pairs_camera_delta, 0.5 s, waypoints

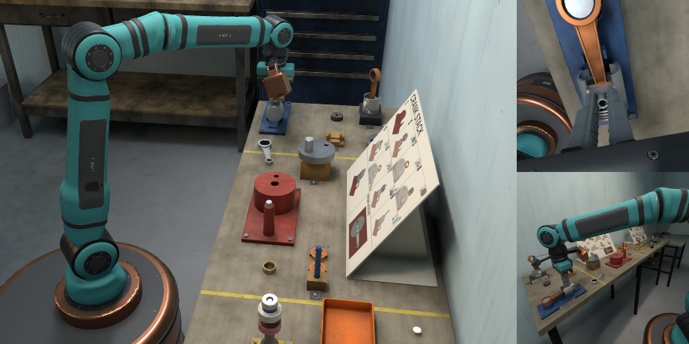R 54 -226 1738, 1 84 55, 99 7 -12, 11. Camera 853, -1 -83 -55

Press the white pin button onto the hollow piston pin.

position x=+0 y=+0 z=+0 grip=+16
